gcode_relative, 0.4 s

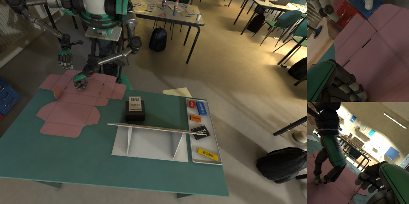R 460 -106 873, 56 20 -80, 77 23 60, 60, tips 15 9 124, 21 84 125, 4 84 125, -13 85 122, -28 87 109. L 561 0 798, 17 -1 -98, -1 100 -1, 0, tips 13 -40 123, 21 -48 124, 4 -50 125, -12 -51 122, -28 -53 109. Base. Camera 1220 448 1557, -62 6 -78, -7 99 13

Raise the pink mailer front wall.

T1 G91 G1 X-48.4 Y21.8 Z-42.7 A5.2 B-5.6 C-14.3 S60.0
